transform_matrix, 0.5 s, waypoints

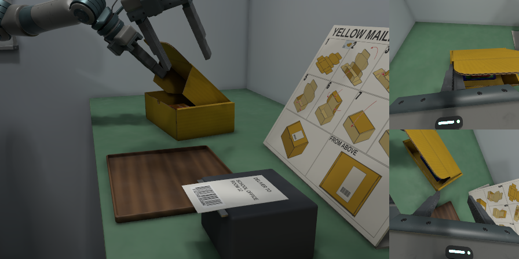R 555 -63 200, 49 6 -87, 59 -76 28, 85. L 629 196 132, 71 -10 -70, -7 -99 7, 2. Base. Camera 118 -777 290, 52 81 -29, 84 -54 -1
right matrix: 0.640 0.591 0.492 0.555 0.653 -0.755 0.057 -0.063 0.405 0.285 -0.869 0.200; gripper: 0.085
left matrix: 0.701 -0.070 0.710 0.629 0.004 -0.995 -0.101 0.196 0.713 0.074 -0.697 0.132; gripper: 0.002
base: 0.000 0.000 0.000

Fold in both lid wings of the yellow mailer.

right matrix: 0.219 0.949 0.229 0.564 0.963 -0.248 0.107 0.021 0.158 0.197 -0.968 0.204; gripper: 0.090
left matrix: 0.699 -0.070 0.712 0.629 0.006 -0.995 -0.103 0.197 0.715 0.077 -0.695 0.132; gripper: 0.000
base: -0.001 0.000 0.000
